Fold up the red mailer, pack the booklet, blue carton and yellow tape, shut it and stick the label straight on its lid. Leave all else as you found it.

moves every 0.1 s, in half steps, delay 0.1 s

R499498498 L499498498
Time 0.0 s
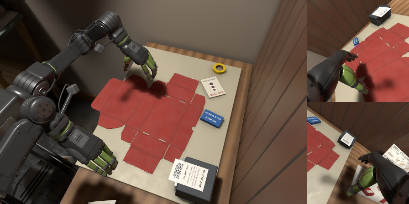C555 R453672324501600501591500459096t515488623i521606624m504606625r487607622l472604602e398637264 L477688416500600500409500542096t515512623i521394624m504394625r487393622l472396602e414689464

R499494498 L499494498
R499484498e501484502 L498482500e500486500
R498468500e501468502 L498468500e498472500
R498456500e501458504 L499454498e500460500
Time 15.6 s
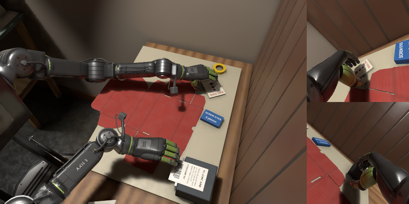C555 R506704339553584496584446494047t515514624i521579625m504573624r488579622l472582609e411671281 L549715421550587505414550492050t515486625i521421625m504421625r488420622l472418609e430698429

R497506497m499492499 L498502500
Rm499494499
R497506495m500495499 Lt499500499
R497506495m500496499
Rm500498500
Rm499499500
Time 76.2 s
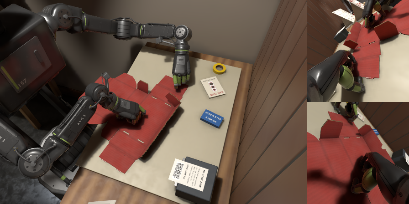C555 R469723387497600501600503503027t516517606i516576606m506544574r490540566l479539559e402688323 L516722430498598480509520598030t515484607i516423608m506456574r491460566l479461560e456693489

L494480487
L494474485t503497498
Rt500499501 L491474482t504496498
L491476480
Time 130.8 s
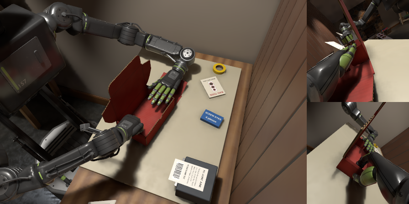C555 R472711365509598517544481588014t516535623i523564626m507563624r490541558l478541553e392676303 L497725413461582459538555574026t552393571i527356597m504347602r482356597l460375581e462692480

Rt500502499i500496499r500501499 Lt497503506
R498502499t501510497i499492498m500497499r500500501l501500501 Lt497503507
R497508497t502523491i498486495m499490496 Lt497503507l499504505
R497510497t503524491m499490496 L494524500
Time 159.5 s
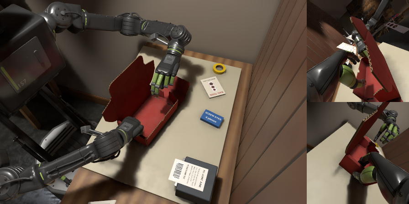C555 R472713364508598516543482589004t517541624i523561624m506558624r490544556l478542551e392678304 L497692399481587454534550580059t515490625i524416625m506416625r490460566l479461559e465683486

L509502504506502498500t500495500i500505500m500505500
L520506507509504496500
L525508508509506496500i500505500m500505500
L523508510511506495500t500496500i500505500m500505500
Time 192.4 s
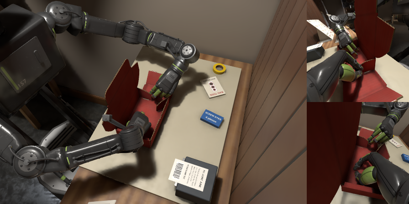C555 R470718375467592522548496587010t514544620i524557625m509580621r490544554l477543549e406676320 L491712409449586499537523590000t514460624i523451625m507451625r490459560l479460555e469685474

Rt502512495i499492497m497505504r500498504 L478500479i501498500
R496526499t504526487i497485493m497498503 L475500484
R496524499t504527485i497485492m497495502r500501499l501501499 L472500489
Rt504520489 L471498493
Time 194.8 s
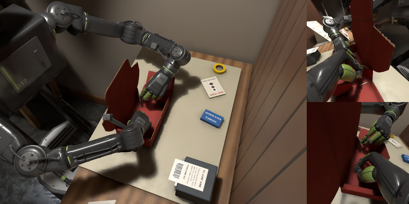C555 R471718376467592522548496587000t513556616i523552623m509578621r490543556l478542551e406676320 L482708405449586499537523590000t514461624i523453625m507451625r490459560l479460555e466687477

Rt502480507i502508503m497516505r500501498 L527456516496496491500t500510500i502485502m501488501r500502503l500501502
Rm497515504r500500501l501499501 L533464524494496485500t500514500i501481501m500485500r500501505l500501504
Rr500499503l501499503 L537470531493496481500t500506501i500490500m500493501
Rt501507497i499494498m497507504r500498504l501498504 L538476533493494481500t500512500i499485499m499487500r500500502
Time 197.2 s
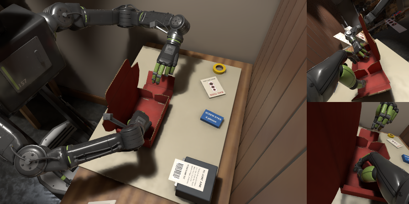C555 R471718376467592522548496588000t514560613i523551621m508576621r490543557l478541552e406676320 L497696420475590465522540589063t515492624i524414625m507414625r490460566l479461559e460680496

Rt503499501i499497499m498505504
Rt504496502i500498499m498507504 L499498498500500500500
Rt503491504i500501500m498509504r500501498l500501498 L501500504493496498500
Rt502484506i501505502m498513504 L501500512486492493500
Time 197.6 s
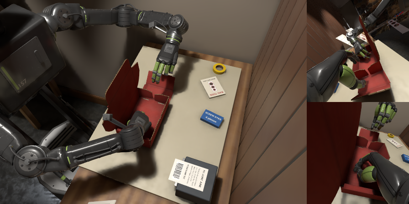C555 R470718376467592522548496587000t513558615i523551622m508578621r490543556l478542551e406676320 L497696420476590463522543588063t515492624i524414625m507414625r490460566l479461559e458681498

Rt501479508i502509504m498516504 L500500515481490492500
Rr500500501l501499501 L500500515480488493500t500502500i500499500m499499500
Rt501492503i500503501m498513504r500499503l501498503 L503506520476488496500
Rt502510496i499494497m498506504r500498504l501498504 L505512528476488496500t500502500i500498500m500498500
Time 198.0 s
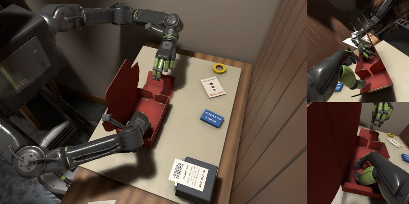C555 R470718375467592522549497587014t515541621i524559625m509581621r490543555l478542550e406676320 L497696422485584448518554582065t515493624i524413625m506413625r490460566l479461559e452682504

Rt504523490i497486494m497499504 L507526533481490497500
Rt505529485i497484493m497495503r499500500l500501500 L508540531487492499500
Rt504521488i497487494r499501498 L507552517
Rt504514492i497488495m498499503l500501498 L502558501t500501500m500499500
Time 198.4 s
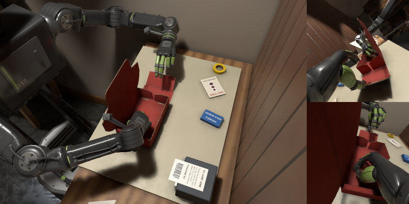C555 R471718376467592522548496587000t514557615i524553623m508577621r490542558l478541553e406676320 L499702429490576436513564575067t515494624i524412625m507412625r490460566l479461559e444688507

Rt504504498i498493497m498502504r500501498 L497548488499500502500e495518489
Rt504500500i499495498m498504504 L493534483494500502500t500502500i500499500
Rt504498501i499497499m498506504 L493518481
Rt503495503i499499500m498507504l500501499 L493510475t500503500
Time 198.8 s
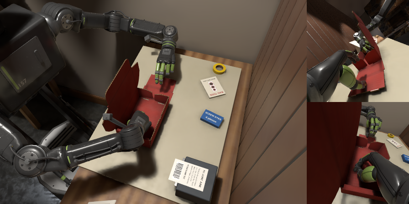C555 R471718376467592522548496587000t513558615i523551622m508577621r490543556l478541551e406676320 L499711428489575435512566574068t515494624i524412625m507411625r490460566l479461559e442692504

Rt502489504i500503501m498511504r500501498l500501498 L493502473498500501500
Rt502482507i501507503m498515504 L493502473496500501500
Rt502480507i502508503m498516504r500500499l501500500 L492502471496504501500
Rr500499502l501499502 L492502469494508502500
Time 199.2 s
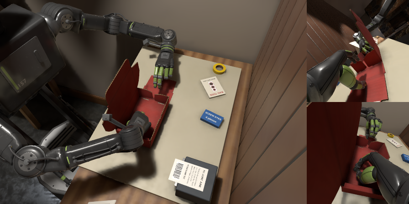C555 R470718375467592522549497587007t514546620i523556624m508580621r490544554l478542549e406676320 L497712422489574433512568572069t515495624i524411625m507411625r490460566l479461559e442695502

Rt501502499i500499499m498510504r500498504l501498504 L493496475492508502500
Rt502516493i498491496m498503503 L495490481488508503500
Rt504529486i497484493m498496503l500500501 L495486481485512504500t501501501
Rt504526486i497486493m497495502r500501499l500501499 L497484480481514505500t501497501
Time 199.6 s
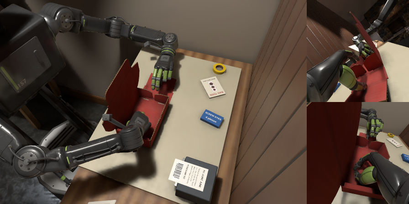C555 R470718375467592522549497587005t516548619i523555623m509579621r490542558l478541553e406676320 L495710418484569430516572567076t515502624i524411625m507411625r490460566l479461559e444697499

Rt504519489i497487494m498497503r500501498 L497486482485510504500t501493501
Rt504509494i498490495m498501503 Lt500490501
R494526491t505503498i499492497m498503504l500500499 Lt500496500
R494526491t504501500i499494498m498504504r500500499
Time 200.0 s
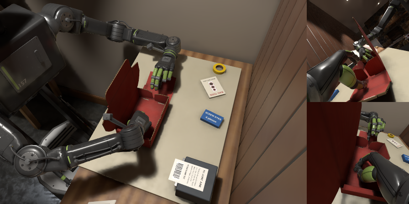C555 R471718376467592522548496587000t513559614i522553622m508577621r490543557l478542552e406676320 L495708415478563426518577561071t516497625i524411625m507411625r490460566l479461559e446699494

Rt504499501i499496499m498504504r500501498l500501499 Lt499500500
Rt502493503i500500501m498508504r500501498l500501498
Rt502486506i501504502m498512505r500501498
Rt501480508i501508503m498516505r499501498l500501498 L500500500
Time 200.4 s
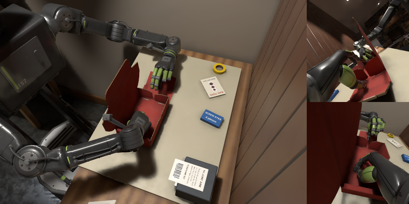C555 R470718376467592522548496587000t513555616i523553623m509579621r490544555l478542550e406676320 L495708415478563425518578560070t515496625i524411625m507411625r490460566l479461559e446699494

Rt501482506r500500501l501499501
Rt501492503i500503501m498513505r500498504l501498503
Rt501507497i499495498m497507504l501498504 L502498499
Rt503520491i497487494m497501503
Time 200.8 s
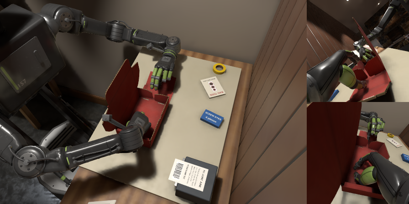C555 R470718375467592522549496587015t515540621i524560626m509581621r490543556l478542550e406676320 L495708416478563425518578560070t515496625i524411625m507411625r490460566l479461559e446699494

R496524499t505530484i497483492m497495502 L502490499506498500500i499503501m500501500
Rt504523487r500501499l500501499 L502468501520492497500t500492500i499506501m500504500r500500499l500500499
Rt504517490i498487494r500501498 L506452509527484493500t500497500i500504500r500499500l500500501e502448553
R494524491t504508495i497491495m498500503 L505466511519486495500t500497500m500503500r500500501
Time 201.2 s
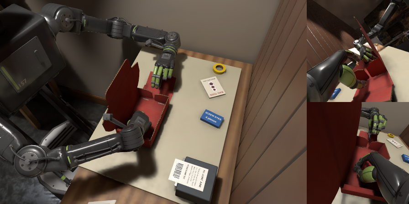C555 R471718376466592522548496588000t514560613i523551622m508577621r490542558l478541552e406676320 L496704417482570431517571568063t515492625i523415626m507413625r490460566l478461559e446697497

R494524491t504502499i498495498m498503504l500500499 L501488504t500496500i500502500m500504500r500500501l501500500
Rt503499501i499497499m498504504 Lt501486499i499507500m500508499r500500497l501500498
Rt504498501i500498499m498505504 Lt500498500i500502500m500502500r500500499l501500500
Rt503491504i501502501m498509505r500501498l500501498 L503496503504496499500t500504500i500498500m500497500l500500501
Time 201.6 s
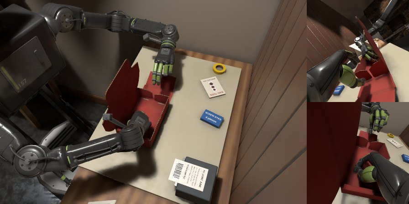C555 R470718376467592522548496587000t513559614i522551622m508577621r490543556l478541551e406676320 L496701418486574434514567573053t515487625i523418625m506418625r490460566l479461559e446691502

Rt502484506i501506503m498513505 L506488515510486499500r500500502l500500501
Rt501478508i502509504m498516505r499501498 L504486515512484499500i500497500r500500501
Rr500500501l501500501 L502492508506492498500
Rt501494502i500502500m498512504r500498504l501499503
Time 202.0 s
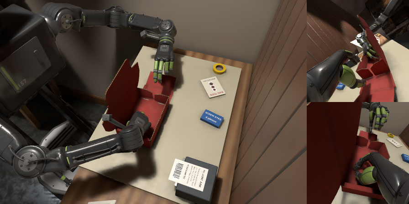C555 R470718375467592522548496587008t514545619i524556624m509580621r490544554l477542549e406676320 L497699420491578438509563577059t515490625i523416625m507416625r490460566l479461560e444688506

Rt502512495i498493497m498505504l501498504
Rt503525488i497486494m497498503
R496526499t505529485i497485493m497495503r500501499l501500500 Le498510494
Rt504521489l500501499 Le494532479
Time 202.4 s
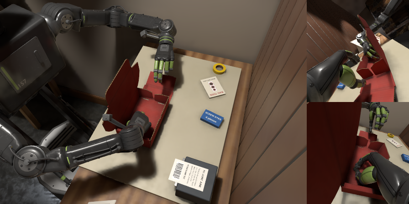C555 R470718376467592522548496587000t515552617i523554623m509578621r490542558l478540553e406676320 L497699421492578438509563577060t515490625i523416625m507416625r490460566l479461560e444688506

Rt505513493r500501498l500501498 Le493548465
R494526491t504506497i498491496m498501503 Le493550458
Rt504502499i498494498m498503504 Le495548456
Rt504500500i498496498m498505504 Le496544453
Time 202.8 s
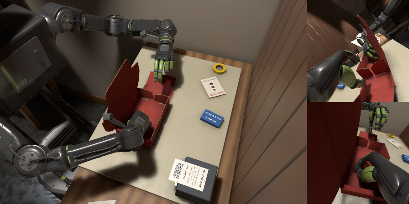C555 R471718376467592522548496587000t514559614i523552622m508577621r490543556l478542551e406676320 L497699421492578438509563577060t515491625i523416625m507416625r490460566l479461560e443696500

Rt503494503i499499499m498508504r499501498l500501498
Rt502487505i501503501m498512504
Rt501480507i502507503m498516504r500501498
Rt501480507i502508503r500500501l500500501 Le501504496
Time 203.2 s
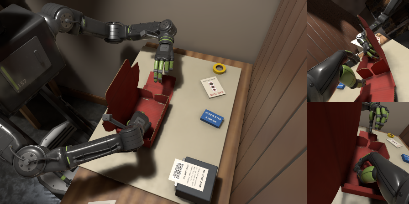C555 R470718375467592522548496587000t513553616i523553623m509579621r490544555l478542549e406676320 L497699421492578438509563577060t515491625i523416625m507416625r490460566l479461560e442702494

Ri501505502r500499503l501499503
Rt501505498i499496499m498508504r500498504l501498504
Rt503519492i498488496m497501504 L502498501502498499500
Rt505530485i496482492m497495503l501500501 L507494517508486500500
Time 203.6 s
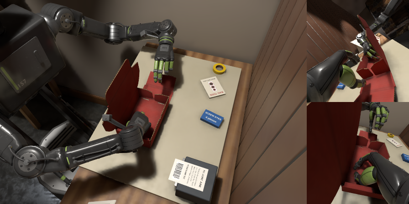C555 R470718375467592522549497587011t515542620i524557625m509581621r490542558l478541553e406676320 L497699421492578438509563577060t515491625i523416625m507416625r490460566l479461560e442702494

Rt504523488i497487494r500501498l500501499 L513488534515474500500
Rt504516491i497488494 L516490543516468500500
Rt505508495i498490495m498500503l500501498 L513494534512472499500
Rt505504498i499492497m498503504 L506498515
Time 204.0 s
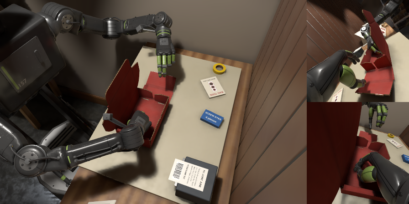C555 R471718376467592522548496587000t513558614i522553623m508576621r490543557l478542552e406676320 L500698428502583444496556583060t515491625i523416625m507416625r490460566l479461560e438700500

Rt504501499i499494497m498505504r500500499
Rt504499500i499496498m498506504
Rt503496502i499498499m498508504r500501498l500500499
Rt503489506i500502501m498512505r500501498l500501498 L501500498
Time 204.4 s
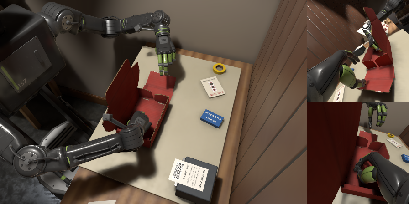C555 R470718376467592522548496587000t513556615i522553622m508578621r490543556l478542551e406676320 L501698430506584446491554584060t515491625i523416625m507416625r490460566l479461560e437700502

Rt502482507i502507503m498516505r500501498
Rt502482506i502507503r500500501l501500501
Rr500499503l501498503
Rt501505498i499496498m498509504r500498504l501498504 L504502507502494499500
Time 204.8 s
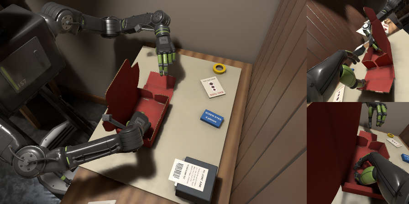C555 R470718375467592522549496587015t515540621i524559626m509580621r490544555l478543550e406676320 L501698430505584446491554584060t515491625i523416625m507416625r490460566l479461560e437700501

Rt503520492i497488495m498502504 L510504520504484501500
Rt504531484i497483492m497495503l500500501 L514506529504480501500
R495524497t504524487r500501499l500501499 L515506531504478501500
Rt504518490r500501498 L513520526504480501500
